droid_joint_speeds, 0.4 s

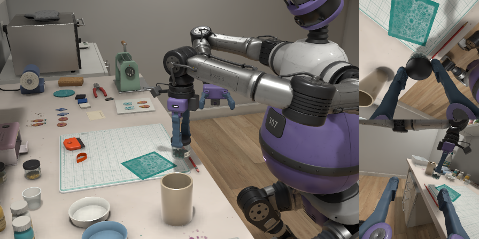R joints 97 54 -116 137 -58 -17 -42, 375 -18 121, 31 95 -7, 95 -31 0, 85. L joints 103 31 -91 80 100 -97 15, 554 179 118, 0 0 -100, -58 -81 0, 52. Torso joints 27. Camera 816 1085 570, -25 -88 -39, -96 28 0

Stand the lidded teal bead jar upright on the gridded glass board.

[0.01, 0.00, 0.00, 0.00, 0.01, 0.00, 0.00, 0.15, 0.04, -0.06, -0.10, -0.24, 0.01, 0.04, 1.25, 0.58, -0.003]
